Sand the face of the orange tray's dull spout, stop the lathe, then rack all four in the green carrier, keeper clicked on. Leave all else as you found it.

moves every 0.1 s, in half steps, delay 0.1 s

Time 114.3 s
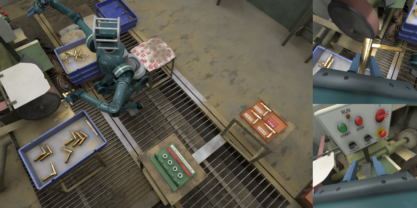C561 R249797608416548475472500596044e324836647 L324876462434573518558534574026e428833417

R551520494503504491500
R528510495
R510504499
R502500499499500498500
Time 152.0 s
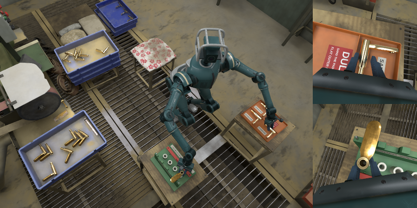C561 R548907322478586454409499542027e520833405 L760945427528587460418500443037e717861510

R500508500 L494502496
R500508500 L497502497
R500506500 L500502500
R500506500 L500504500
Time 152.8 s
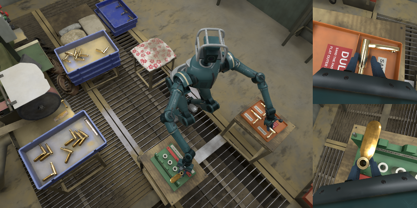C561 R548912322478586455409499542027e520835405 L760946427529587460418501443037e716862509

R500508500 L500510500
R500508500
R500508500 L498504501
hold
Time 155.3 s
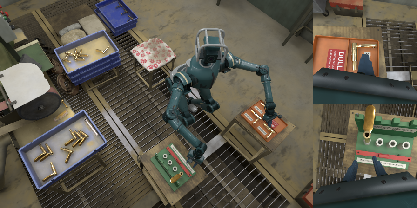C561 R565895338479594473416496554044e524827404 L749926426525584452409503458000e722850521

R500500500 L502502499500498500536
L509514501501494502500
L516528503503490503500
L522536503504486505500
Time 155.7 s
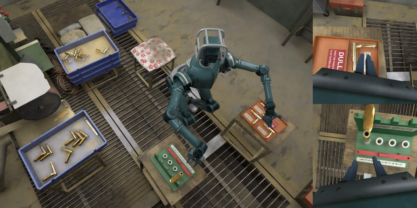C561 R565895338479594473416496554044e524827404 L750928426526584453411503455015e722852520

L522536503502484508500
L520532504502486506500
L515526501503488503500
L509514501
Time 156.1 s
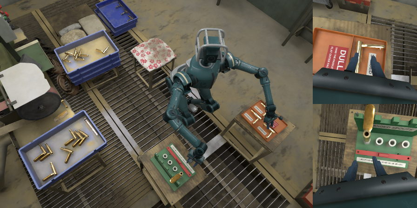C561 R565895338479594473416496554044e524827404 L755935427527586457416500446036e720855515

hold
hold
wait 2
L502502499
L504506501500496500500
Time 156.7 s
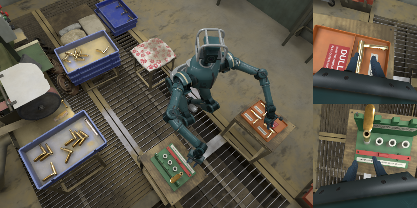C561 R565895338479594473416496554044e524827404 L755936427528587459417500444036e720856515

L507510502
L507510502501496502500
L507508502501496502500
L507508502500494500500
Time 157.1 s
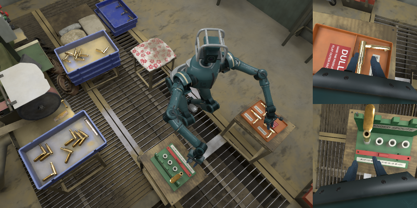C561 R565895338479594473416496554044e524827404 L757938427528587460419500442036e719857514

L507510502
L506512500500496500500
L504510501
L503510501500498500500
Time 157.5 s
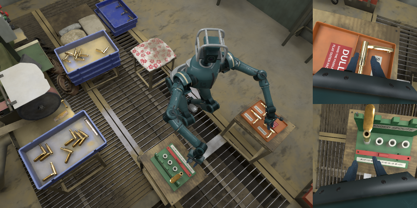C561 R565895338479594473416496554044e524827404 L758940427530587460420499439036e719858513

L503512503
L503512501
L502510499
L502510499
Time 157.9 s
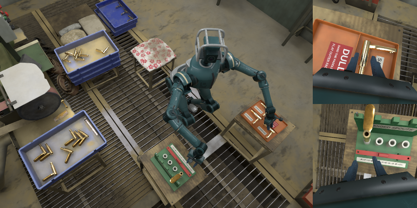C561 R565895338479594473416496554044e524827404 L759943428530587461421500439036e718859512

L501512502
L501512502
L500512500
L500512500
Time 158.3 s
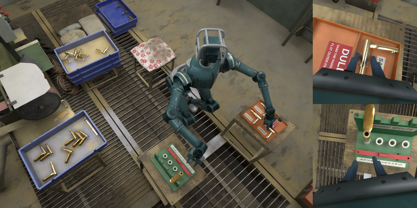C561 R565895338479594473416496554044e524827404 L759945428530587461421500439036e717861511

L500510500
L500510500
L500508500
hold
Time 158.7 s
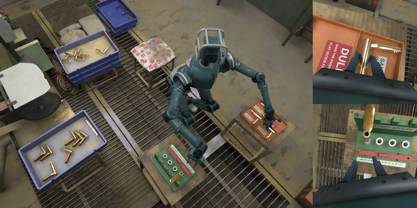C561 R565895338479594473416496554044e524827404 L759947428530587461421500439036e717862510

hold
hold
L500500500500500500464
hold
hold
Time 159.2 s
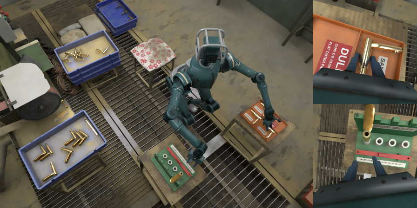C561 R565895338479594473416496554044e524827404 L759948428530587461421500439027e717862510

hold
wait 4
L500486500
L500470500
L501446497
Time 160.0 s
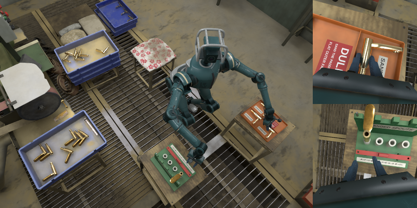C561 R565895338478594473416496554044e524827404 L759947428530587461421500439026e717861511

R503498503 L495432497
R517496513506504498500 L480422496497508497500
R536494526513510494500 L460420492494520494500
R555492539518516492500 L443436491491528492500e517464541
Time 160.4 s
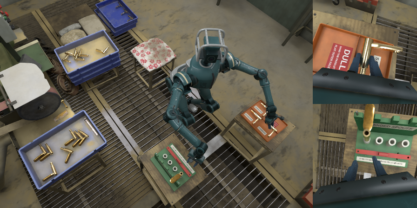C561 R568895340479595476417496556044e527827403 L756932428530586459418501442026e721853518

R568488549522518491500 L429456489491532492500
R577486557527520491500 L425466488491534490500
R580484558528522489500 L424466487491536490500
R582484560528522489500 L425466488491536490500
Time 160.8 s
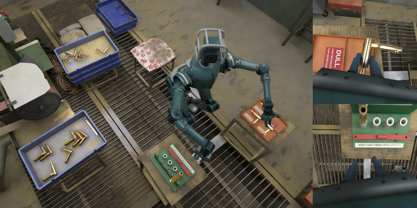C561 R583892350483599496426490566044e536827401 L741923426524582448407504463026e723849525

R582484560528522489500 L423466489491536490500
R584482559528522489500 L423468489491534490500
R582482558530522488500 L423468489491534490500e502490512
R582482558530522488500 L423468489491534490500e502484506
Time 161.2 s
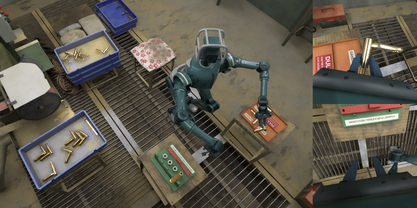C561 R601888363493598518436481575044e547828400 L725917423515577438401509488026e724847529

R584482557528522489500 L424466491491536490500
R584482559528522489500 L422468492491536492500
R584480559528522489500 L424468491491534492500
R584480557528522489500 L422468492491534490500
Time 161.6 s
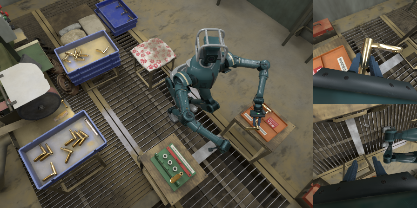C561 R619884376505592539447470579044e557830400 L708910421502572431402516514026e724845529

R583480555528522489500 L422468492491536490500
R583480555527522487500 L422468492491536490500
R585480555527522487500 L422468492491534492500e499486484
R585478557528522489500 L422468493491534492500e497482478
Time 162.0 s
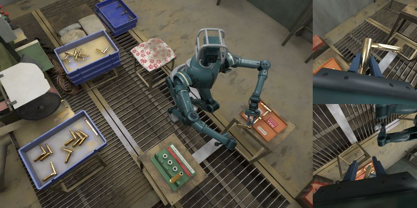C561 R637880388520581554457457580044e565834401 L692904420489568428411525538026e724843526

R583480555526520490500 L424466493491534490500e499478477
R575496558522518491500e523518505 L425470495491534492500
R567514558518514492500e514518506 L429472495493532492500
R548522552511508494500 L440472496494526494500
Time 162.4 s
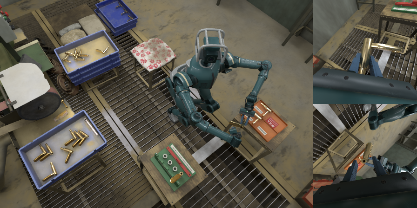C561 R654878400533569564465445576044e571837403 L676897418475565428425534557026e723838521

R527532539 L455482498494520496500
R511520522 L479488499
R502508508 L492494501
hold
